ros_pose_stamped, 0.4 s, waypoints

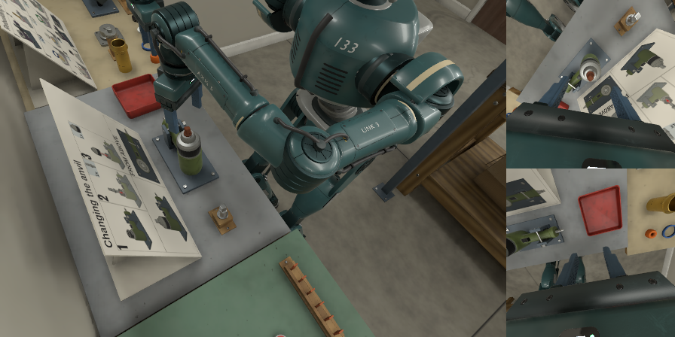R 397 -314 221, 0 0 -100, 1 -100 0, 45. L 427 -50 226, 0 1 -100, 87 50 0, 78. Base. Camera 602 387 737, -37 -40 -83, -83 54 11
right_pose: {position: {x: 0.3966, y: -0.3143, z: 0.2207}, orientation: {x: 1.000, y: 0.003, z: 0.002, w: 0.001}}
right_gripper: {position: 0.0454}
left_pose: {position: {x: 0.4268, y: -0.0504, z: 0.2258}, orientation: {x: -0.501, y: -0.866, z: -0.003, w: 0.002}}
left_gripper: {position: 0.0780}
base: {forward: 0.0000, left: 0.0000, turn_left: 0.000}

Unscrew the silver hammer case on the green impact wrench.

right_pose: {position: {x: 0.3965, y: -0.3145, z: 0.2206}, orientation: {x: 1.000, y: 0.003, z: 0.002, w: 0.001}}
left_pose: {position: {x: 0.4266, y: -0.0507, z: 0.1790}, orientation: {x: -0.501, y: -0.866, z: -0.003, w: 0.002}}
left_gripper: {position: 0.0750}
base: {forward: -0.0001, left: -0.0001, turn_left: 0.000}
